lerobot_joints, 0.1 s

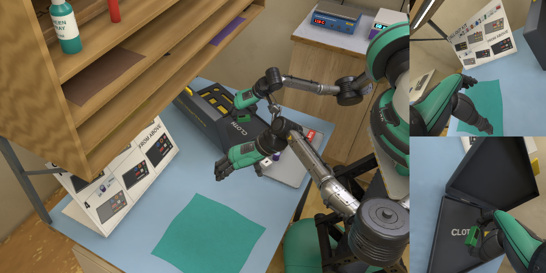R joints 9 28 -8 115 12 -84 3, 469 -289 891, -6 -28 -96, 99 13 -10, 44, tips 15 18 124, 24 77 125, 6 77 125, -10 43 56, -22 42 51. L joints 98 46 -100 117 54 -73 79, 489 99 1020, 0 0 -100, -100 0 0, 96, tips 15 12 123, 21 -106 124, 4 -106 125, -13 -107 122, -28 -104 102. Torso joints 321. Base. Camera 536 775 1846, 6 -70 -71, -100 -8 0
{"right_j1.pos": 8.8, "right_j2.pos": 27.5, "right_j3.pos": -8.3, "right_j4.pos": 114.6, "right_j5.pos": 12.0, "right_j6.pos": -84.2, "right_j7.pos": 3.3, "right_grip.pos": 46, "right_thumb_x.pos": 15.1, "right_thumb_y.pos": 17.6, "right_thumb_z.pos": 124.4, "right_index_x.pos": 23.9, "right_index_y.pos": 76.9, "right_index_z.pos": 125.2, "right_middle_x.pos": 6.1, "right_middle_y.pos": 76.7, "right_middle_z.pos": 125.2, "right_ring_x.pos": -10.4, "right_ring_y.pos": 43.1, "right_ring_z.pos": 55.8, "right_little_x.pos": -22.0, "right_little_y.pos": 41.7, "right_little_z.pos": 50.6, "left_j1.pos": 98.0, "left_j2.pos": 46.1, "left_j3.pos": -100.0, "left_j4.pos": 117.1, "left_j5.pos": 53.7, "left_j6.pos": -72.6, "left_j7.pos": 78.8, "left_grip.pos": 100, "left_thumb_x.pos": 15.1, "left_thumb_y.pos": 12.0, "left_thumb_z.pos": 123.1, "left_index_x.pos": 21.1, "left_index_y.pos": -105.7, "left_index_z.pos": 124.2, "left_middle_x.pos": 4.0, "left_middle_y.pos": -106.2, "left_middle_z.pos": 125.3, "left_ring_x.pos": -12.5, "left_ring_y.pos": -106.9, "left_ring_z.pos": 121.6, "left_little_x.pos": -28.1, "left_little_y.pos": -104.4, "left_little_z.pos": 102.2, "t1.pos": 321.0, "forward.pos": 0.0, "left.pos": 0.0, "turn_left.pos": 0.0}

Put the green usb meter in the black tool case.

{"right_j1.pos": 10.8, "right_j2.pos": 31.9, "right_j3.pos": -4.8, "right_j4.pos": 107.6, "right_j5.pos": 20.5, "right_j6.pos": -75.3, "right_j7.pos": -6.9, "right_grip.pos": 30, "right_thumb_x.pos": 17.1, "right_thumb_y.pos": 42.9, "right_thumb_z.pos": 118.1, "right_index_x.pos": 22.5, "right_index_y.pos": 63.7, "right_index_z.pos": 123.1, "right_middle_x.pos": 5.9, "right_middle_y.pos": 63.5, "right_middle_z.pos": 121.8, "right_ring_x.pos": -10.2, "right_ring_y.pos": 42.5, "right_ring_z.pos": 56.0, "right_little_x.pos": -21.6, "right_little_y.pos": 41.6, "right_little_z.pos": 50.6, "left_j1.pos": 98.0, "left_j2.pos": 46.1, "left_j3.pos": -100.0, "left_j4.pos": 117.0, "left_j5.pos": 53.7, "left_j6.pos": -72.6, "left_j7.pos": 78.7, "left_grip.pos": 100, "left_thumb_x.pos": 15.1, "left_thumb_y.pos": 12.0, "left_thumb_z.pos": 123.1, "left_index_x.pos": 21.1, "left_index_y.pos": -105.7, "left_index_z.pos": 124.2, "left_middle_x.pos": 4.0, "left_middle_y.pos": -106.2, "left_middle_z.pos": 125.3, "left_ring_x.pos": -12.5, "left_ring_y.pos": -106.9, "left_ring_z.pos": 121.6, "left_little_x.pos": -28.1, "left_little_y.pos": -104.4, "left_little_z.pos": 102.2, "t1.pos": 321.0, "forward.pos": 0.0, "left.pos": 0.0, "turn_left.pos": 0.0}
